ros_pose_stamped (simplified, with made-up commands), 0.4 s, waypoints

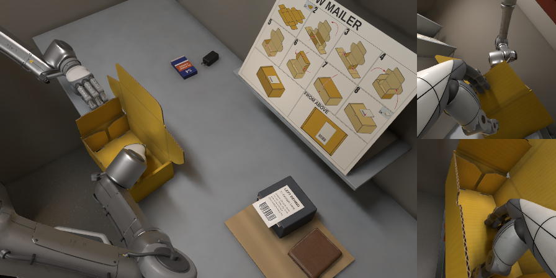R 442 -43 807, -2 2 -100, 50 87 1, 86, tips 10 -1 133, 24 100 136, 6 102 134, -11 103 131. L 436 159 911, 7 -72 -69, -7 69 -72, 62, tips 12 -12 134, 25 -89 136, 6 -90 135, -12 -90 131. Base. Camera 312 -652 1772, 32 49 -81, 82 -57 -2
right_pose: {position: {x: 0.4418, y: -0.0428, z: 0.8071}, orientation: {x: -0.257, y: -0.966, z: -0.008, w: 0.013}}
right_gripper: {position: 0.0861}
right_thumb: {thumb_x: 0.0102, thumb_y: -0.0013, thumb_z: 0.1333}
right_index: {index_x: 0.0244, index_y: 0.1004, index_z: 0.1357}
right_middle: {middle_x: 0.0061, middle_y: 0.1016, middle_z: 0.1337}
right_ring: {ring_x: -0.0114, ring_y: 0.1031, ring_z: 0.1309}
left_pose: {position: {x: 0.4358, y: 0.1586, z: 0.9110}, orientation: {x: -0.047, y: 0.919, z: -0.391, w: 0.020}}
left_gripper: {position: 0.0616}
left_thumb: {thumb_x: 0.0123, thumb_y: -0.0119, thumb_z: 0.1335}
left_index: {index_x: 0.0250, index_y: -0.0894, index_z: 0.1356}
left_middle: {middle_x: 0.0065, middle_y: -0.0900, middle_z: 0.1353}
left_ring: {ring_x: -0.0116, ring_y: -0.0905, ring_z: 0.1313}
base: {forward: 0.0000, left: 0.0000, turn_left: 0.000}

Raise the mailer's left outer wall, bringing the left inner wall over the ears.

right_pose: {position: {x: 0.4403, y: -0.0450, z: 0.7967}, orientation: {x: -0.257, y: -0.966, z: -0.004, w: 0.017}}
right_gripper: {position: 0.0848}
right_thumb: {thumb_x: 0.0101, thumb_y: 0.0015, thumb_z: 0.1336}
right_index: {index_x: 0.0247, index_y: 0.1018, index_z: 0.1355}
right_middle: {middle_x: 0.0064, middle_y: 0.1021, middle_z: 0.1348}
right_ring: {ring_x: -0.0115, ring_y: 0.1029, ring_z: 0.1309}
left_pose: {position: {x: 0.4445, y: 0.1221, z: 0.9047}, orientation: {x: -0.048, y: 0.919, z: -0.390, w: 0.021}}
left_thumb: {thumb_x: 0.0124, thumb_y: -0.0120, thumb_z: 0.1336}
left_index: {index_x: 0.0250, index_y: -0.0904, index_z: 0.1354}
left_middle: {middle_x: 0.0068, middle_y: -0.0899, middle_z: 0.1357}
left_ring: {ring_x: -0.0118, ring_y: -0.0900, ring_z: 0.1313}
base: {forward: 0.0001, left: 0.0000, turn_left: 0.000}
